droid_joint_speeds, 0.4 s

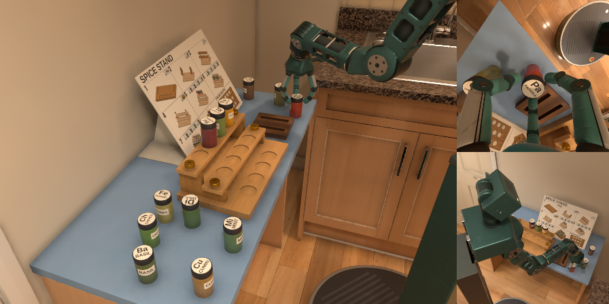R joints -11 16 82 -28 -69 -133, 521 39 72, -1 0 -100, -84 54 0, 48, tips 0 -32 152, 28 16 153, -28 16 153. Torso joints 829. Base. Camera -411 803 680, 72 -38 -57, -49 -87 -3

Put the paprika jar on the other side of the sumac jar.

[0.00, 0.00, 0.00, 0.00, 0.00, 0.00, 0.74, 0.000, 0.013, 0.000, -0.011, -0.007, 0.000, 0.014, -0.009, 0.000, 0.000, 0.000, 0.000, 0.000]
